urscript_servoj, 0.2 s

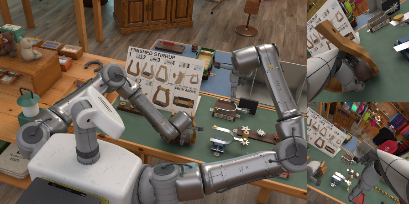R joints 77 84 -35 97 -95 93 -148, 575 -355 401, 0 0 -100, 100 0 0, 104, tips 9 -10 133, 25 112 135, 7 113 135, -11 113 131. L joints 105 8 -111 92 65 -70 133, 624 -166 31, 3 -2 -100, -96 -27 -2, 63, tips 12 -12 134, 25 -90 136, 7 -91 135, -12 -92 131. Torso joints 725. Base. Camera -523 -393 1183, 74 24 -63, 34 -94 3
servoj([1.3365, 1.4655, -0.6026, 1.6965, -1.6516, 1.6268, -2.5865]) # right
rq_move(0) # right
set_thumb([0.009, -0.010, 0.133]) # right
set_index([0.025, 0.112, 0.135]) # right
set_middle([0.007, 0.113, 0.135]) # right
set_ring([-0.011, 0.113, 0.131]) # right
servoj([1.8289, 0.1356, -1.9371, 1.5991, 1.1279, -1.2171, 2.3138]) # left
rq_move(100) # left
set_thumb([0.012, -0.012, 0.134]) # left
set_index([0.025, -0.090, 0.136]) # left
set_middle([0.007, -0.091, 0.135]) # left
set_ring([-0.012, -0.092, 0.131]) # left
set_torso([0.725])
set_base([0.000, 0.000, 0.0000])

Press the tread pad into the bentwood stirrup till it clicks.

servoj([1.3409, 1.4641, -0.6028, 1.6940, -1.6520, 1.6310, -2.5875]) # right
servoj([1.8355, 0.2738, -1.9919, 1.7699, 1.0306, -1.1691, 2.3428]) # left
rq_move(136) # left
set_thumb([0.015, -0.050, 0.125]) # left
set_index([0.024, -0.069, 0.133]) # left
set_middle([0.007, -0.081, 0.133]) # left
set_ring([-0.012, -0.087, 0.131]) # left
set_torso([0.723])
set_base([0.000, 0.000, 0.0002])
